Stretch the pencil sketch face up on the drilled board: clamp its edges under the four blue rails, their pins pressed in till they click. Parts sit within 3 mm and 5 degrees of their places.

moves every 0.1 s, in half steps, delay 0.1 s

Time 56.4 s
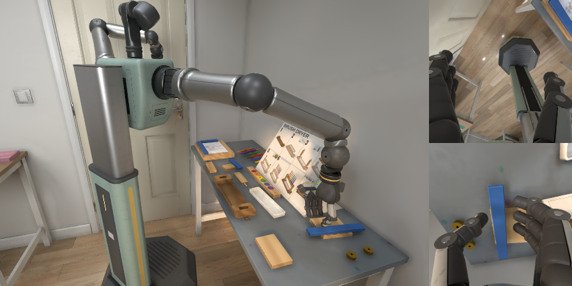C521 R592629397499600501486499599036t500472645i523526647m500526647r477526647e525523393 L412549601500600499580499441126t500576645i523426647m500426647r477426647e339466583

R511500495
R500498500
hold
hold
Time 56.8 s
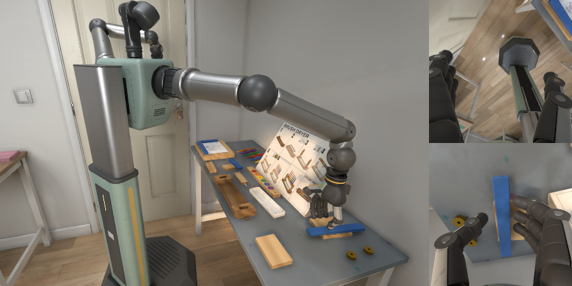C521 R595629396500600500486500599036t500472645i523526647m500526647r477526647e528524396 L412549601500600499580499441126t500576645i523426647m500426647r477426647e339466583

hold
hold
R495498503
hold
hold
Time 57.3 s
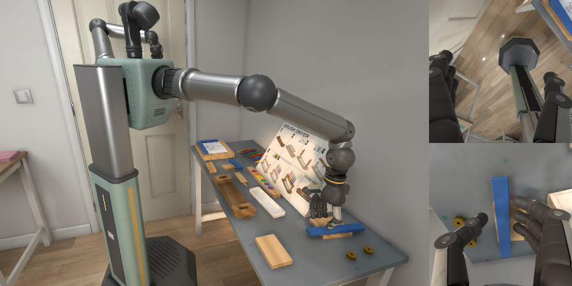C521 R595629397500600500486500599036t500472645i523526647m500526647r477526647e528524396 L412549601500600499580499441126t500576645i523426647m500426647r477426647e339466583

hold
R517504503
R537512507
R549520510
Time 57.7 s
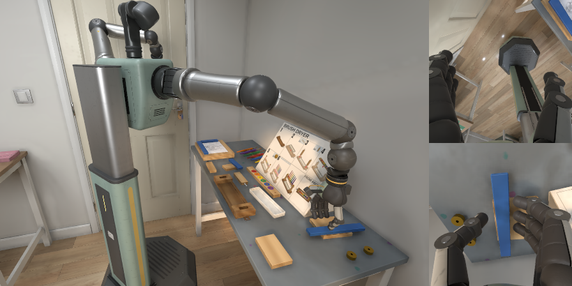C521 R597630397500600501486499599036t500472645i523526647m500526647r477526647e530525398 L411549601501600499580499441126t500576645i523426647m500426647r477426647e339466583

R552524511
R537526509
R518524505
R506520499
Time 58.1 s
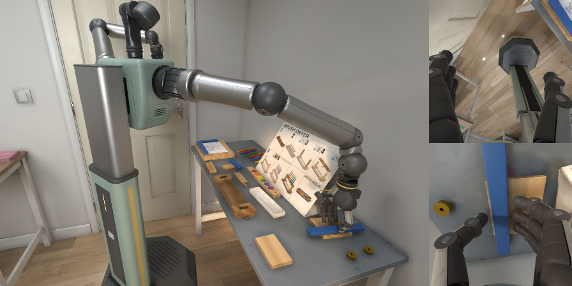C521 R607636399499600500486500599036t500472645i523526647m500526647r477526647e540530410 L412549601500600499580499441126t500576645i523426647m500426647r477426647e339466583

R504516498
R500510500
hold
hold
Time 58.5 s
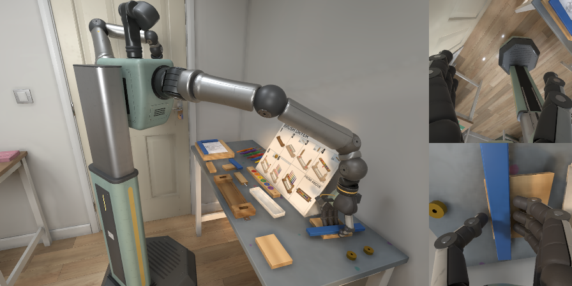C521 R608639399500600500486500599036t500472645i523526647m500526647r477526647e542532414 L412549601500600499580499441126t500576645i523426647m500426647r477426647e339466582

Rt500501500i500498500m500498500r500498500
Rt500505500i500495500m500494500r500494500
Rt500508500i500495500
Rt500505500i500495500m500494500r500494500
Rt500505500i500495500m500494500r500494500
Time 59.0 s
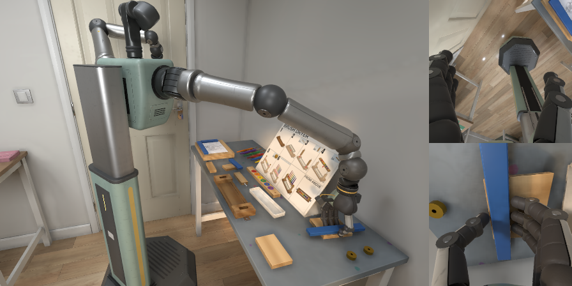C521 R608639399500600500486500599028t500476645i523523647m500522647r477522647e542532414 L412549601500600499580499441126t500576645i523426647m500426647r477426647e339466583

Rt500499500i500494500m500499500r500499500
Rt500506498i500498499m500498499r500498499
Rt500512496i500496498m500495498r500495498
Rt500517494i500494497m500493497r500493497
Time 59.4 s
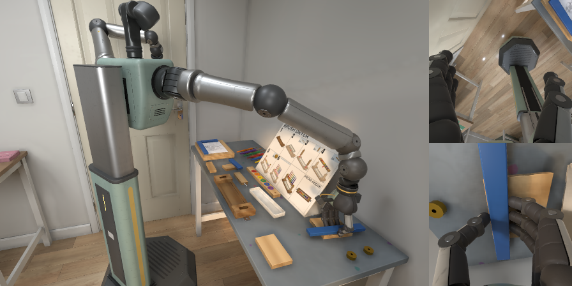C521 R608639399500600500486500599026t500476645i523519647m500520647r477520647e542532414 L412549601500600499580499441126t500576645i523426647m500426647r477426647e339466582

hold
Ri500493498m500492498r500492498
hold
hold
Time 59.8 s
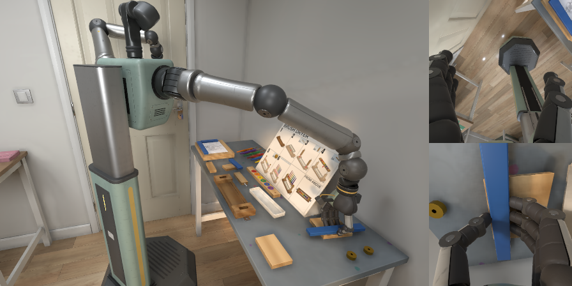C521 R608639399500600500486500599023t500479644i523520646m500520647r477520647e542532414 L412549601500600499580499441126t500576645i523426647m500426647r477426647e339466583

R500474500
R496448500
R477430498
R452426496
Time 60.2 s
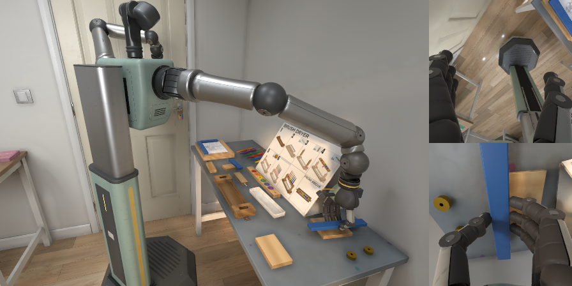C521 R608632399500600500486500599023t500479645i523520646m500520647r477520647e540530412 L412549601500600499580499441126t500576645i523426647m500426647r477426647e339466582

R421442493500498500500
R398464491500496500500
R387480496500484500500
R377488503500468500500
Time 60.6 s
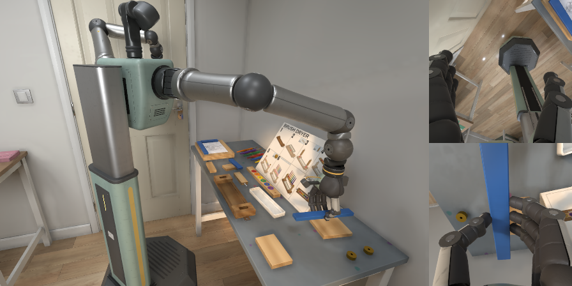C521 R590622398501600500483500599023t500479644i523520646m500520647r477520647e525523393 L412549601500600499580499441126t500576645i523426647m500426647r477426647e339466582

R381492525501460502500
R387494551501458502500e428486461
R404496578501458502500e457494478
R421496599501456502500e486496493
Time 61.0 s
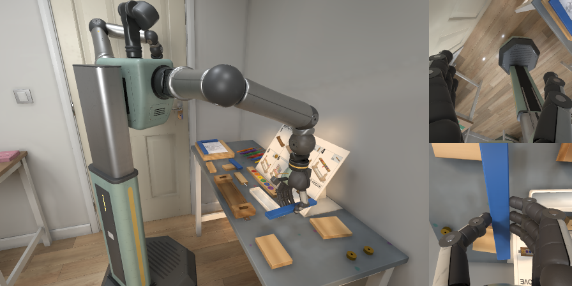C521 R565621406501600500455501589023t500479644i523520646m500520647r477520647e505518380 L412549601500600499580499441126t500576645i523426647m500426647r477426647e339466583

R442498611501456502500e518504509
R459498619501458502500
R468498624501458502500
R473498626500458500500e574500545
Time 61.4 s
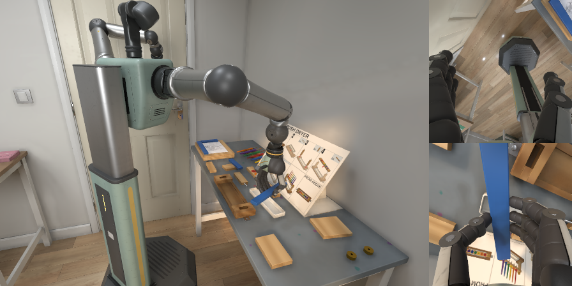C521 R555620427500600500432500573023t500479644i523520646m500520647r477520647e507518381 L412549601500600499580499441126t500576645i523426647m500426647r477426647e339466583

R473500626501458502500e585504557
R472498624501458502500e584518564
R473498621502458499500e580528575
R472500624502458499500
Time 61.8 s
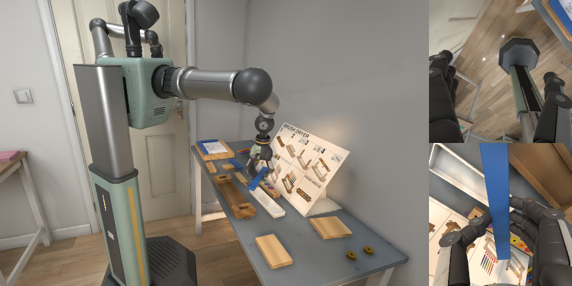C521 R549620455500600500412500547023t500479644i523520646m500520647r477520647e525520393 L412549601500600499580499441126t500576645i523426647m500426647r477426647e339465583

R470498625501458502500
R469498621501458502500
R468498624500458500500
R467498622500458500500e558528627
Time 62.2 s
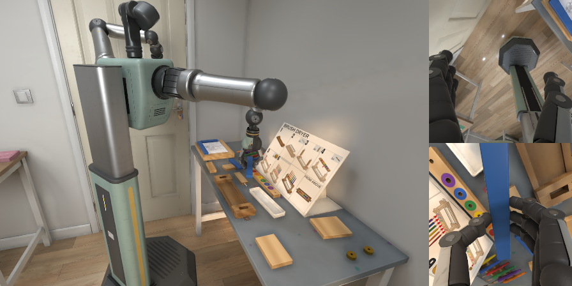C521 R543621485499600500401499512023t500479644i523520646m500520647r477520647e542528413 L412549601500600499580499441126t500576645i523426647m500426647r477426647e339466583

R464498621502458499500e547508633
R462498622502458499500e538486641
R461500618502464499500e526472645
R458500617500474500500e513456644
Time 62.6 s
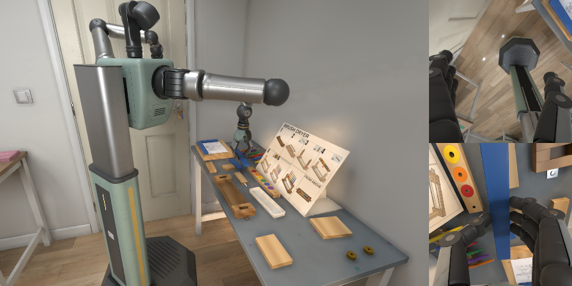C521 R535621513499600500402499481023t500479644i523520646m500520647r477520647e552530442 L412549601500600499580499441126t500576645i523426647m500426647r477426647e339466583

R456498618500484500500e500454644
R458498617e485472637
R454500619
R452502618e463490628
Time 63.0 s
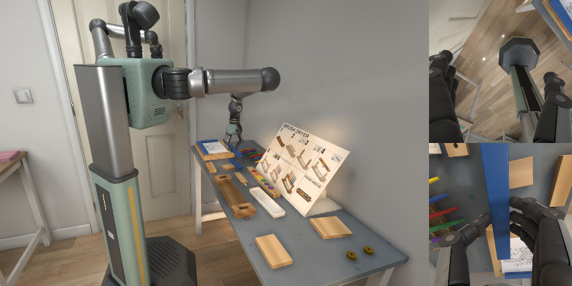C521 R528621536500600499404499471023t500479644i523520646m500520647r477520647e553521474 L412549601500600499580499441126t500576645i523426647m500426647r477426647e339466582

R453502615e455486621
R456498614e447498612
R458504602e443510600
R463508586e449512579
